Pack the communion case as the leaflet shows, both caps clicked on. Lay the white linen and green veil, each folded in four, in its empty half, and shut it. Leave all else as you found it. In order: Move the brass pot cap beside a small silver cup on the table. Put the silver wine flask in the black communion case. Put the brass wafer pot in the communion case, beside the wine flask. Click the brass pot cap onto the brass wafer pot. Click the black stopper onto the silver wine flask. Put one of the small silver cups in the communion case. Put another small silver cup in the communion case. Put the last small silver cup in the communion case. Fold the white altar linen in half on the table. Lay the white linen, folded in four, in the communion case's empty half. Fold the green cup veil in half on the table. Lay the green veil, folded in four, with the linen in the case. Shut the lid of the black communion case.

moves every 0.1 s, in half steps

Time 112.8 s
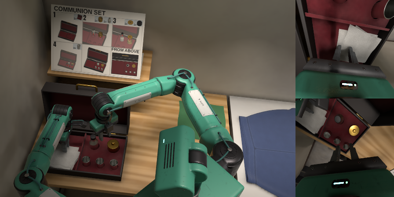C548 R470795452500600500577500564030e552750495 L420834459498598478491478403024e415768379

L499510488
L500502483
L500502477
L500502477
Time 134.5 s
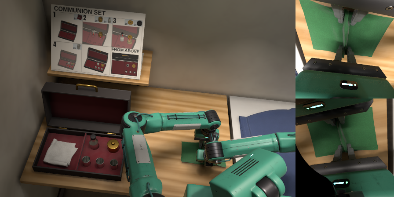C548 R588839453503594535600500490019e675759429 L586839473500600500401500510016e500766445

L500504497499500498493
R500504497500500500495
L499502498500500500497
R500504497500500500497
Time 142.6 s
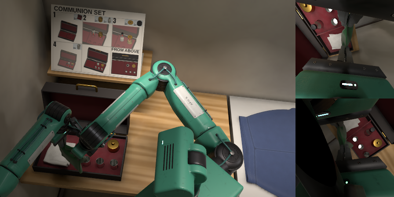C548 R446782424463590524554500584004e528726480 L429782432492599506445501416003e397736344

R477502553508486497500 L475502544508486497500
R468504574510480497500 L466504561512480496500
R464506585513478498500 L460506570515478496500
R462506586515478496500 L458506574515476496500e511512534
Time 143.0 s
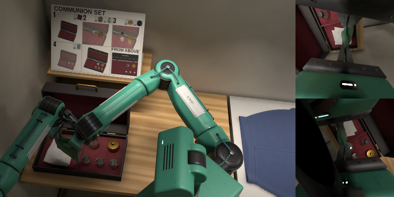C548 R440783439462589526543492590004e532728483 L421784444494599513457509410003e398739349

R462508586516478498500 L460508573516476498500e513508538
R464512588517476500500 L463510573517478500500
R466516588517476500500 L466516574519478498500
R470522590520478500500 L470522576522478499500
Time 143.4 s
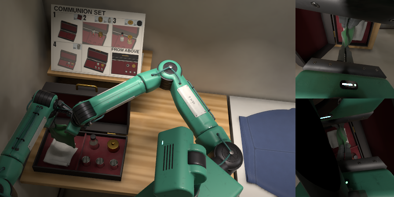C548 R433786456460587529528482594004e535731486 L413786458493597521471518406003e401742357

R475530587523478500500 L476530574523476500500
R485542579523480500500 L486542568524478502500
R493556570524484502500 L496558561524482502500
R499572551520488503500 L498572544521488501500e508546514
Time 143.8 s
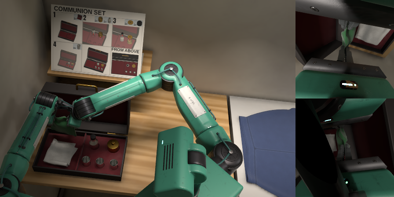C548 R428796476455581538512464592004e538736488 L408796475488592537488535407003e404749363

R499580526514492502500 L501582522516492501500e504548505
R499578486508496501500 L500580483511496502500e490546477
R499570448506498501500 L499572448508498501500e477542447
R496554422506500501500 L496552425507500500500e471534429
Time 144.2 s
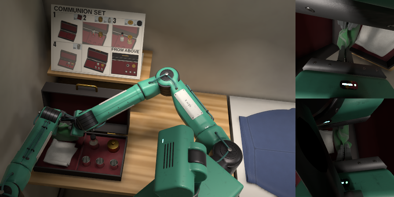C548 R427813475453578542509457590004e535744488 L408813474485588545491544410003e401758357

R495544414508500501500 L495544414507500500500e471530419
R495538414511500502500 L494538412510500500500e474526412
R496536415513500500500 L495538414513500500500e478526409
R497536417513500500500 L496536418513500500500
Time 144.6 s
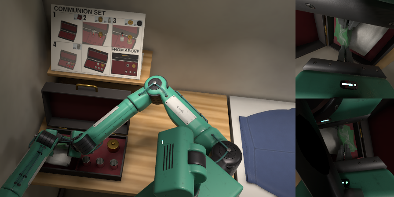C548 R426823457452574548509450586004e524750480 L406823455485585551491550414003e395764337

R496534422514500502500 L496534422514500502500
R498526438514500502500 L498526438513500500500
R500518457510500500513 L500516457510500500514
R501508479 L501508479
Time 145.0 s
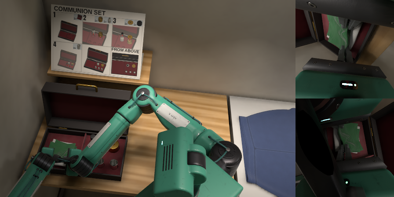C548 R424829443452569554510442581007e513754471 L405829441485579559490558419005e394768320

R504500495501500502500
hold
hold
R502498499
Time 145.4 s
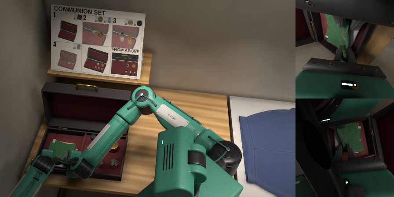C548 R425829443451568555510442581017e513754471 L405829441485579559490558419017e394769320

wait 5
R503498500
hold
hold
R515476486500500500503 L505472484
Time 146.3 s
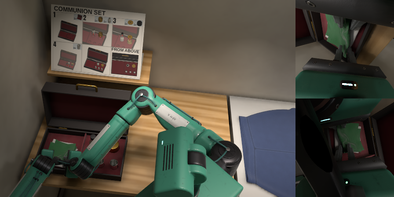C548 R425829442451568555510442581017e513754471 L405829441485579559490558419017e394769320

R529452475 L508444471
R548430481492502499500 L510416480
R564424499482506496500 L513400500
R576428515474508492500 L516392515e495452516
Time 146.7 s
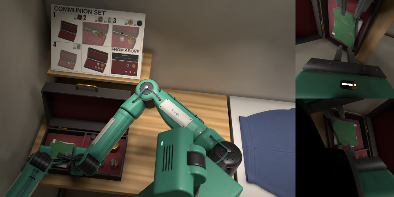C548 R434816439453572551511447584020e518746476 L407813437485579559490558419017e392762316

R584438519468510491500 L521394521498502501500e495448524
R587444519466510491500 L526396528496502498500
R587446519466510491500 L531402534492502496500
R591452524467510490500 L537408542489504496500
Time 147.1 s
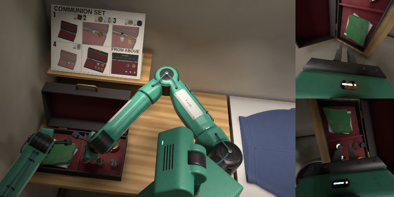C548 R452804443461585535514468594020e537740488 L412791443487581557490556418017e392751323

R596458530469510489500 L543414550486504495517
R599466538472512489500 L548418557484504492500
R600476542476514488510 L550422560481504492500
R599482548482514489500 L550428563481504492500e536446603
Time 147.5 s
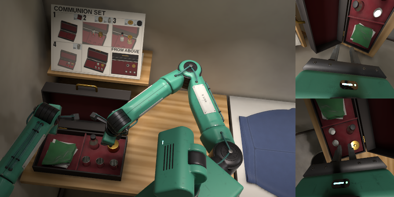C548 R472797450470593519521487597030e561739497 L421773455493588547490546412034e396740343

R599486551484514489500 L551434567484504492500
R599492551484516489500 L553444573487502492500
R597494552487516490500 L553456580487502492500
R595498556489516488500 L551468587488502494500
